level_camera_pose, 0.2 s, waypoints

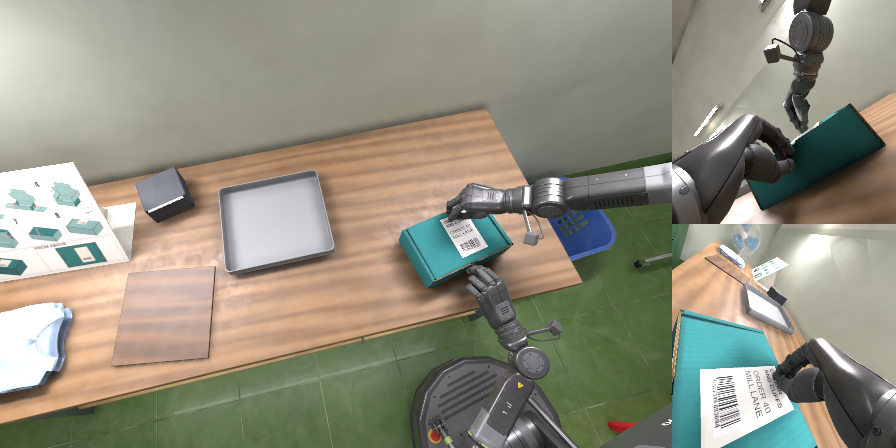R 292 822 414, -34 94 9, -90 -35 25, 0, tips 16 48 122, 25 53 126, 6 52 125, -10 43 56, -22 42 51. L 327 848 266, -35 53 77, 22 85 -48, 2, tips 15 -37 125, 24 -56 126, 7 -53 126, -10 -40 66, -21 -39 60. Base. Camera 910, -2 90 43, 100 3 0
R573705354466594509410465525000t500500500i500500500m500500500r500500500l500500500 L582712317465553577522585452002t500500500i500500500m500500500r500500500l500500500 B500500500

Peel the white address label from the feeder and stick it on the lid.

R575707351467594509409466525000t500501500i498493498m500496498 L581713318465553577522585452000t500495500i500504500m500502500r500500499
